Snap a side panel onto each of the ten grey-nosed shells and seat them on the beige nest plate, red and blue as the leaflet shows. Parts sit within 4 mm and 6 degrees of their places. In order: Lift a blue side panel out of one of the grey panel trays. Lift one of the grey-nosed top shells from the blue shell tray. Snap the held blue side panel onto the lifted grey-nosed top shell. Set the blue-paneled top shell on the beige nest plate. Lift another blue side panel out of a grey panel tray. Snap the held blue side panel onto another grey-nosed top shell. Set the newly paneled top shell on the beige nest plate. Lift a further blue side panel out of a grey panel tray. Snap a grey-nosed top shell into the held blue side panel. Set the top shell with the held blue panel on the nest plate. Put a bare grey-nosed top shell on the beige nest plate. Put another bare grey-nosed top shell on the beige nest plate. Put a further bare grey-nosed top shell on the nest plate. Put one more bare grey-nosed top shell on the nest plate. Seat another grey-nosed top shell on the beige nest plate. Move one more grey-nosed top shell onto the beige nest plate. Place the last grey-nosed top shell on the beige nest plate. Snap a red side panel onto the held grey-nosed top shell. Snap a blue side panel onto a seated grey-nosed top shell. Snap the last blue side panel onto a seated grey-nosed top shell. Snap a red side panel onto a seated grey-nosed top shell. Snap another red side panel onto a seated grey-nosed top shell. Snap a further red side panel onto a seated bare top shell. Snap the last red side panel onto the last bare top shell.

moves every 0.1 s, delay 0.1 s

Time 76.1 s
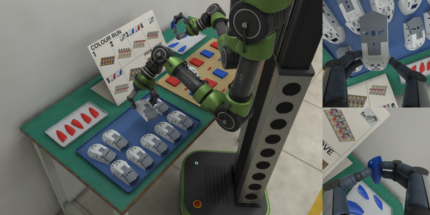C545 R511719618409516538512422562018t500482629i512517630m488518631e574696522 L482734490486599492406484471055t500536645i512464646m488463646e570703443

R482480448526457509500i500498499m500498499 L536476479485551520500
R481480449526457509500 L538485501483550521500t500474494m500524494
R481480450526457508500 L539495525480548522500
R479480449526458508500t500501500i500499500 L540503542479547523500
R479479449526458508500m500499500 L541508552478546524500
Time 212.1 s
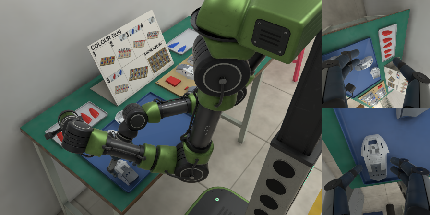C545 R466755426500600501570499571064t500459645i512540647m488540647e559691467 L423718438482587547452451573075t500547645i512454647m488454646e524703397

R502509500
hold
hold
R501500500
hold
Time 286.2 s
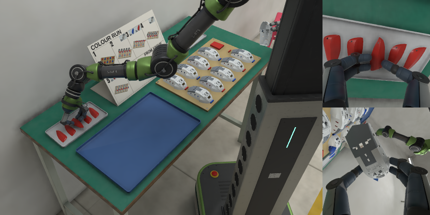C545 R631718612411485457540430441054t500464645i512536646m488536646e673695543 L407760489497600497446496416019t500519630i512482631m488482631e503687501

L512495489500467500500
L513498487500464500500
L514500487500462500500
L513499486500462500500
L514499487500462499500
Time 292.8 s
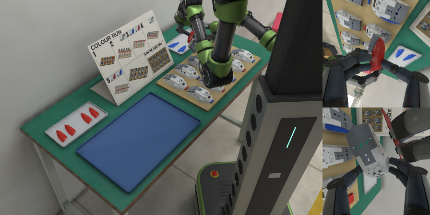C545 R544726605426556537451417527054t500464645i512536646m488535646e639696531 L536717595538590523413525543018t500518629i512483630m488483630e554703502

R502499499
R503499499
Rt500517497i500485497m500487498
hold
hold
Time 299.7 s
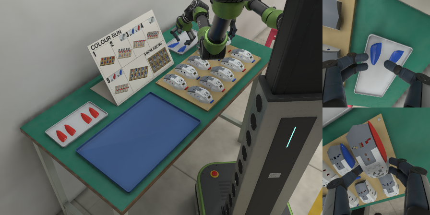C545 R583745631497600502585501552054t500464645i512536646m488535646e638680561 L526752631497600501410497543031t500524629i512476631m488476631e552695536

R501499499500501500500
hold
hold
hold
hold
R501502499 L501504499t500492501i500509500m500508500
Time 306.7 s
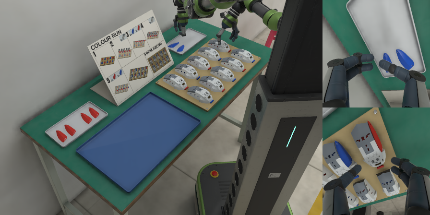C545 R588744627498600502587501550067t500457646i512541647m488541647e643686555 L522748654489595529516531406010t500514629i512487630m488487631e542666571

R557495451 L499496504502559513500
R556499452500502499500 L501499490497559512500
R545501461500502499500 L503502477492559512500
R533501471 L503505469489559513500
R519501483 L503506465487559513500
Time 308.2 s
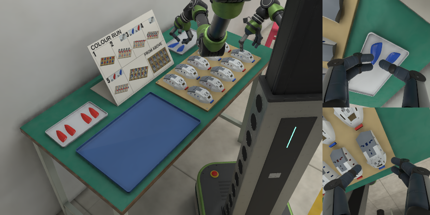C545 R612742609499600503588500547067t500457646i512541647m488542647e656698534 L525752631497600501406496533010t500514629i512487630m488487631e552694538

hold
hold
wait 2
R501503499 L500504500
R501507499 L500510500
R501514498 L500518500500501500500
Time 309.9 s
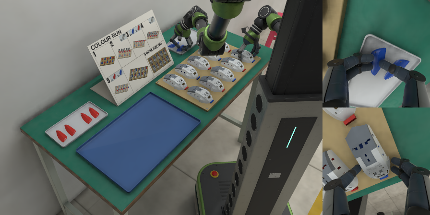C545 R612757608498600503588500547067t500457646i512541647m488542647e657699533 L525763632497600501405496530010t500514629i512487630m488487631e552692542

L505500503500489500500m500501499
L504497502500493500500
L502492501500494500500
L501486502502490499500i500499501
L499481505503483497500
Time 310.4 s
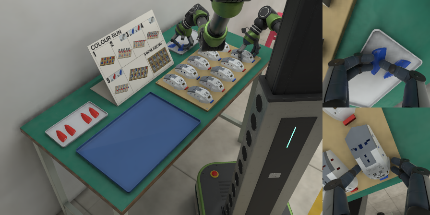C545 R612757608498600503588500547067t500457646i512541647m488542647e657699533 L527762634497600501402497517010t500514629i512487631m488487630e552691545

L497481510506470495500
L496484515507459492500
L495489518509450490500i500500499
L494492520510444489500
L493494520510441489500m500500501
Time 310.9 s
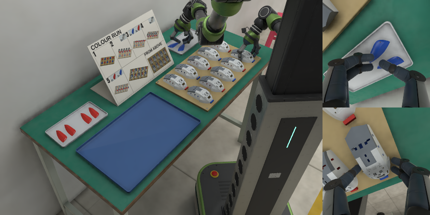C545 R612757608498600503588500547067t500457646i512541647m488542647e657699533 L526756639503599510404506471010t500514629i512487631m488487630e549684554

L493494520510440489500
L493494520510439489500
L495494518509439489500
L496494513507439489500
L498495506504439489500
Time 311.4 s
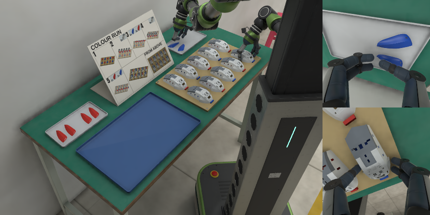C545 R612757608498600503588500547067t500457646i512541647m488542647e657699533 L523754648502596527456526414010t500514629i512487630m488487631e544674565

L500495496498440490500
L502496488494440490500
L504495481490441489500
L505496476488441489500
L505496474487441488500
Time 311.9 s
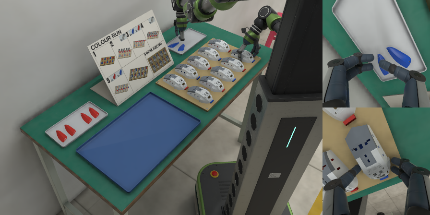C545 R612757608498600503588500547067t500457646i512541647m488542647e657699533 L523753646494597522536523410010t500514629i512487630m488487631e539670568

L506496473487441488500
L505497474487445489500
L506497476488451490500
L504497481491461491500
L504497486494472494500
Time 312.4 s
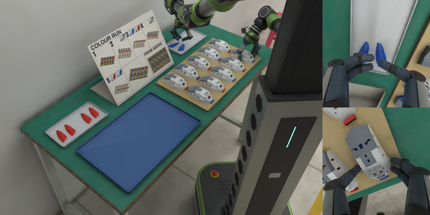C545 R612757608498600503588500547067t500457646i512541647m488542647e657699533 L525752636499600503590502457010t500514629i512487630m488487631e535676561

L502498491496483496500
L502499495498492498500
hold
hold
hold
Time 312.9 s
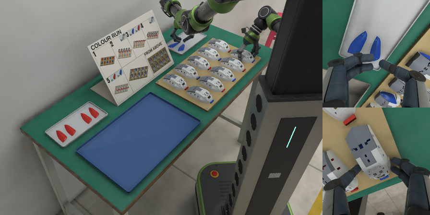C545 R612757608498600503588500547067t500457646i512541647m488542647e657699533 L526752633504600499597496475010t500514629i512487630m488487631e535678559

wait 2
Lt500508500i500491500m500491499
L500500499t500509500
L500505498500501500500t500507500
L500511498500502500500m500497500
L499519497500504500500
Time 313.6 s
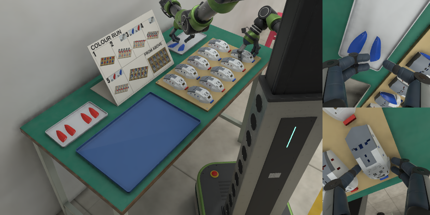C545 R612757608498600503588500547067t500457646i512541647m488542647e657699533 L526754633504600498597496474026t500522630i512479630m488479630e534677559

L499525497501504501500
L499525497501504501500
L500521497
L500515498500502500500
L501509498
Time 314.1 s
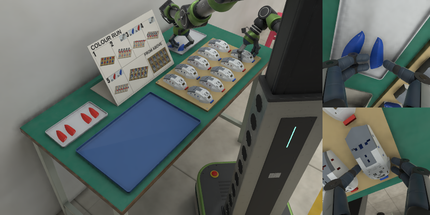C545 R612757608498600503588500547067t500457646i512541647m488542647e657699533 L525763633503600499595496470027t500522630i512478630m488479630e533673564

L501504498
hold
Li500500501
hold
Lt500501501
Lm500499501
Lt500497501i500504501m500503501
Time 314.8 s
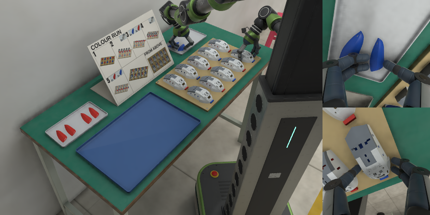C545 R612757608498600503588500547067t500457646i512541647m488542647e657699533 L525763633504600499595496469026t500522629i512479630m488479630e532670566

Lt500496500m500504500
Lt500495500i500505500m500505500
Lt500495500i500505500m500505500
Lt500498500i500505500m500505500
Li500501499m500501499
L501501497t500498499
L502497497
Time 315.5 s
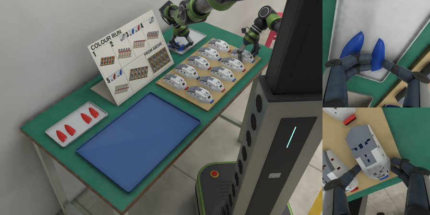C545 R612757608498600503588500547067t500457646i512541647m488542647e657699533 L525763633504600499595496469019t500519629i512483631m488482631e532670566

L503492497500501500500
L508487497500505500500
L514484498500509500500
L523488498500516500500
L530493499500520500500
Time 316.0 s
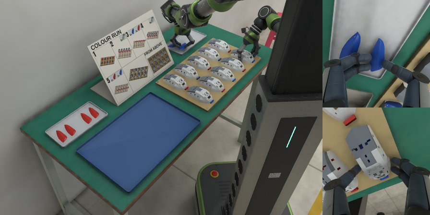C545 R612757608498600503588500547067t500457646i512541647m488542647e657699533 L529760633504600498592496462020t500519629i512482630m488482630e535674563

L528500500500520500500
L523504500500516500500
L515507499500511500500
L508508498
L503506498
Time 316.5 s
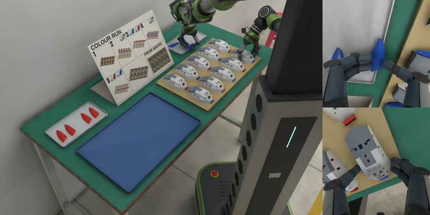C545 R612757608498600503588500547067t500457646i512541647m488542647e657699533 L537762634503600498583496444019t500519629i512483630m488482630e539670568

hold
L501497498499500500500i500501500m500501500
L501490498498499501500
L501481498495498502500
L502473498493498503500i500502500
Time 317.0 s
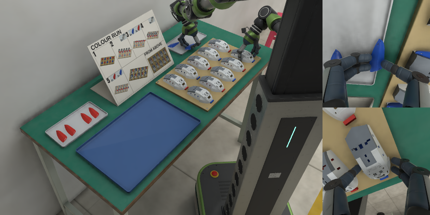C545 R612757608498600503588500547067t500457646i512541647m488542647e657699533 L537761633503600496583495444018t500518629i512483630m488483630e539668570

L502467499491497503500
L502465499490497503500
L501470499492497503500
L501477498494498502500
L500486497496499502500
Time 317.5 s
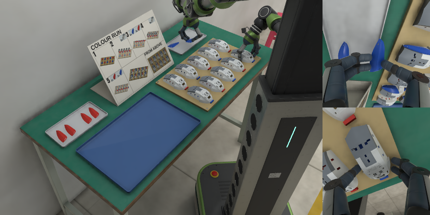C545 R612757608498600503588500547067t500457646i512541647m488542647e657699533 L537750634500599485585492448018t500518629i512483631m488483630e540666572

L500492498
hold
hold
L501498498
hold
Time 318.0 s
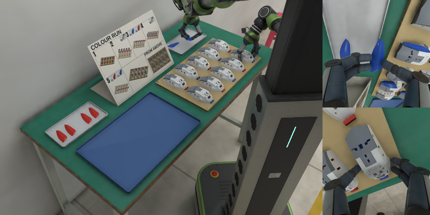C545 R612757608498600503588500547067t500457646i512541647m488542647e657699533 L537748634499598483585492448018t500518629i512483631m488483630e540665572

hold
Rt500504500i500496500m500496500 L503498501502505500500
Rt500505500i500495500m500495500 L505497506504510501500
Rt500505500i500495500m500495500 L509496515509521502500
Rt500505500i500495500m500495500 L513495522513531504500
R501497500t500501500i500499500m500499500 L518494530517541506500
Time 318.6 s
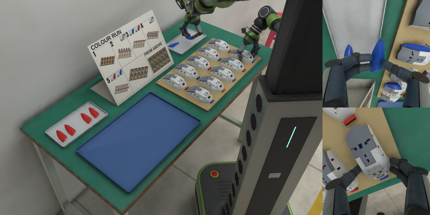C545 R612757608498600503588500547059t500461646i512537647m488538647e657699533 L538747638495599491575498434018t500518629i512483631m488483630e543663574

R501493499t500513498i500491499m500491499 L520493535520548507500
R501484499t500525493i500481496m500481496 L522493538521552508500
R500474499501499500500t500533489i500474494m500474494 L522493540522553508500
R499465499502498500500t500528491i500476494m500477495 L521492541522554508500
R498461499505495500500t500526493i500475494 L521492541523555507500
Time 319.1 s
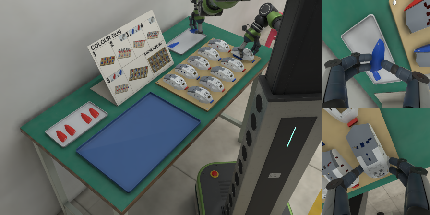C545 R612750608498600504588500548053t500466644i512536647m488535646e657699532 L546745654490596525517526405018t500518629i512483631m488483630e552667573

R497464499509492501500t500522495i500479496m500480496 L520493541523555508500
R496471499512488501500t500519496i500480496m500482497 L519493541523555508500
R494480498516485502500t500518496i500481496m500483497 L519493541523555508500
R493487498518483502500t500517496i500483496m500485497 L519493541523555508500
R493490498520482502500t500517497i500484497 L519493537521555507500
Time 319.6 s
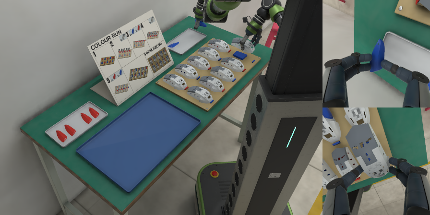C545 R610740608494598520579493561053t500465645i512536647m488535646e657700528 L553743672511584553448550431018t500518629i512483631m488483630e556671569

R493492499520482502500t500516497m500486498 L520491531519554507500
R493492499520481502500 L522488517512553506500
R493493499520481502500 L524484500505552506500
R493492499521481503500 L527480481497552506500
R494493499521482503500 L529478466491551507500
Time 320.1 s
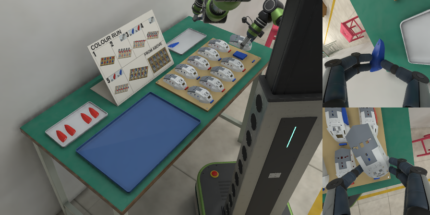C545 R607737609483589543563477574053t500465645i512536647m488535647e660702520 L563738678542579545415551490018t500518629i512483631m488483630e555672568

R494493499519483502500 L531476456487551508500
R495494499517485502500 L533475452484551509500
R496495499513488501500 L533475450483551509500
R497496500510491501500 L535475450483551509500
L535475450482551509500
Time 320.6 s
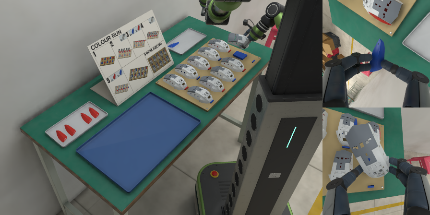C545 R604734609471577556549462579053t500465645i512536647m488535647e662703514 L576730659547588497419544539018t500518629i512484631m488483630e560672568

L536475449482551509500
L536475449482550509500
L536476449482550509500
L536477449483550509500
L534479449483548509500
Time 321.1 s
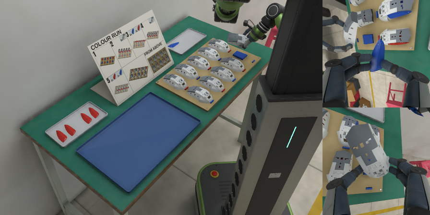C545 R604734610469576557547460579053t500465645i512536647m488535647e663703513 L590721639518586453453550573018t500518629i512484631m488483630e571670568

L529486450485543508500
L523495454487535506500
R500499499 L514506460491524504500
L506513467494515502500
L500516475
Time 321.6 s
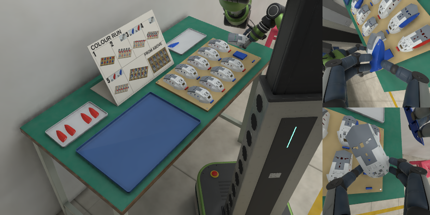C545 R604734609469576557547460579053t500465645i512536647m488535647e663703513 L598719622486578439483559579017t500518629i512484631m488483630e579675562

L497513483
L498508490
L499504494
hold
hold
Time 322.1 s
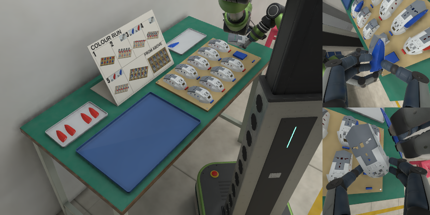C545 R604734610469576557547460579053t500465645i512536647m488535647e663703514 L597723618484577438485560578017t500518629i512484631m488483630e578678558

Rt500515497i500485497m500487497
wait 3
R499499499 L499500499
L498500499
R498499499
hold
R499500499
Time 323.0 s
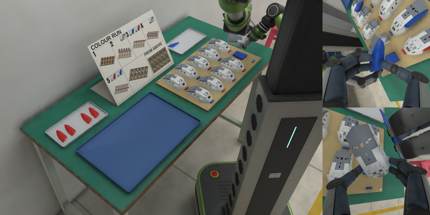C545 R604734610469576557547460579053t500465645i512536646m488535646e663703514 L597723618484577438485560578017t500518629i512484631m488483630e578678558

hold
hold
Rt500525494i500478495m500480496 L499502497
Rt500530491i500474493m500476494 L498506496
Ri500473493m500475494 L497510493500499501500
Ri500474493m500476494 L496513492
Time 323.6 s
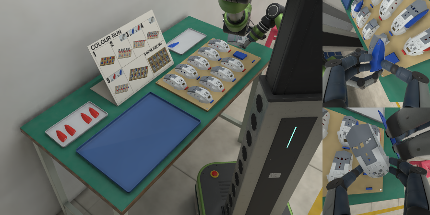C545 R604734610469576557547460579052t500465645i512535646m488534646e663703514 L597724617484577438485560578017t500518629i512484631m488483630e578679557

Rt500528492 L496513490
L496511490500499500500
Rt500527492i500476494m500478494 L497508490500499499500
L498507491
L499505492500499499500
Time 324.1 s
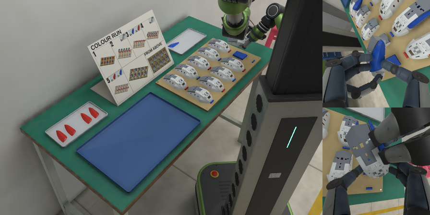C545 R604734609469576557547460579052t500465645i512535646m488534646e663703513 L596729614485577438484560578017t500518629i512484630m488483630e577682554

L499504494
L499501497500500500500
L500499499
L500497502499501502500
L500497503
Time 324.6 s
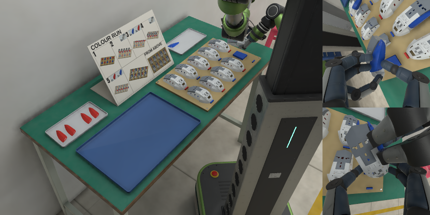C545 R604734609469576557546460579052t500464645i512534646m488533646e663703513 L595729614485577438484560578017t500518629i512484630m488483630e577682554

L500497503499501502500
L500498501500501501500
L500498500
hold
hold
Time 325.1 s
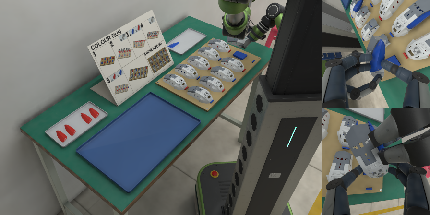C545 R604734610469576557547460579052t500464645i512535646m488533646e663703514 L596728615483576437484561578018t500518629i512484631m488483630e577681555

hold
Rt500526493i500479495m500481496 Lt500499500i500501499m500501500
Rt500523495i500481496m500483497
Rt500520496i500483496m500485497 Lt500501500i500499500m500499500
Rt500519496i500484496m500486497 Lt500503500i500498500m500497500
Rt500517497i500484497m500487498 Lt500504500i500496500m500496500
Ri500485497 Lt500505500i500495500m500495500
Rt500516497 Lt500504500i500493500m500495500
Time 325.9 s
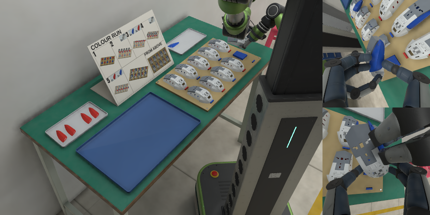C545 R604734609469576557547460579053t500464645i512535646m488534646e663703514 L596728615483576437484560578023t500521629i512481631m488480631e577681555

Li500496500m500497500
Lm500499500
hold
L500499499
L501496502
L500491507
R500499499499501500500 L496487514502499500500
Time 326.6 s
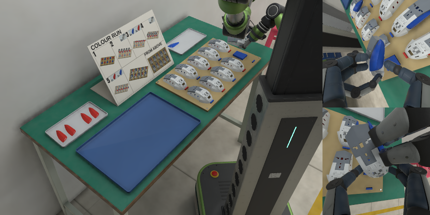C545 R604734610469576557547460579053t500464645i512535646m488534646e663703514 L596727616483576437484561578031t500524629i512477631m488476631e578680556

R501500499498502500500 L488486520504497500500
R502502498494505499500 L471492523509493501500
R503504498490509498500 L454502524513489501500
R504506498486513498500 L435514522517485501500
R505508498482516497500 L422523520520482502500
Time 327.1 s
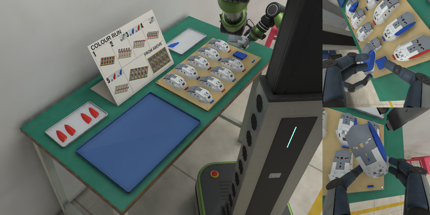C545 R605735609475581552553466578053t500464645i512535646m488534646e662702516 L584726625488583445475551582031t500524629i512477631m488476631e572680557

R506509499481518497500 L415528518522481502500
R507510498479519496500 L412531518523480503500
R508510499479519496500 L412532518523480503500
R508510498479519496500 L412532518524480503500
R508510499479519497500 L412532517524480503500
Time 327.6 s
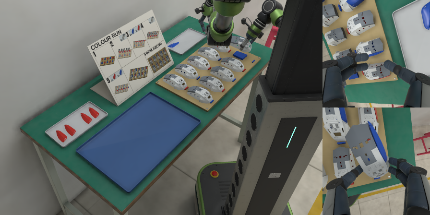C545 R608740609490594533570483570053t500464645i512535646m488534646e658701524 L551738632497595470451525584031t500524629i512477631m488476631e558689548

R508510499479519497500 L413532517524481503500
R508509499480518497500 L418531516522482502500
R507508499482516497500 L426528514520483502500
R506506499486513498500 L441522511516487502500
R505505499490509498500 L458515508512490502500
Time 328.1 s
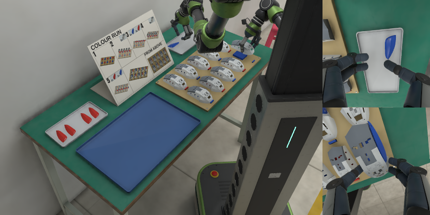C545 R611744608499600509584496554053t500464645i512535646m488534646e656699532 L520750639498600496432502573031t500524629i512477631m488476631e548692543

L476508504
L489504501504497501500
L496501500
hold
hold
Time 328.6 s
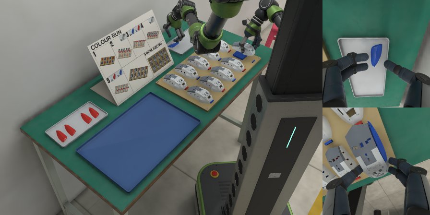C545 R612745608501600504586497551053t500464645i512535646m488534646e656698534 L513753640497600502428496569031t500524629i512477631m488476631e546692542

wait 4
R501499499 L502498499
hold
hold
hold
R501502499 L501504500t500496500i500505500m500504500
R501506499500501500500 L501510500t500495500m500505500
R501512499 L502518501t500495500i500505500m500505500
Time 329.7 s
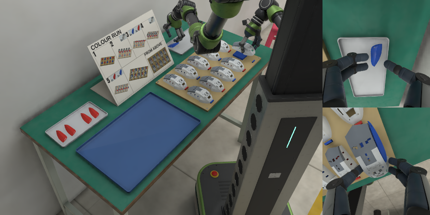C545 R612745608501600504586497551053t500464645i512535646m488534646e656698534 L514753640497600502428496569027t500523629i512479631m488478631e546692542

R500518499499501500500 L502524501t500496500i500504500m500505500
R500522499 L502524501t500498499i500502499m500502499
R500523499 L502521500501500500500t500498500i500502500m500502500
R500520499 L501515499t500498499i500502499m500501499
R501516499 L501510498t500501500i500500501m500500501
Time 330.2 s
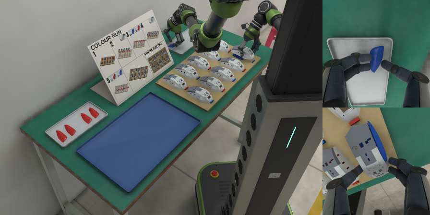C545 R612752608501600503587498550053t500464645i512535646m488534646e656698534 L514762641497600503428496569017t500518629i512483630m488483630e546691544

R501511499 L502505498501497500500t500499500i500501500m500501500
L504501497500493500500t500500501
R501503499 L508501495500485500500t500500501
L512501493500479500500t500499499i500502499m500501499
L515501491500473500500
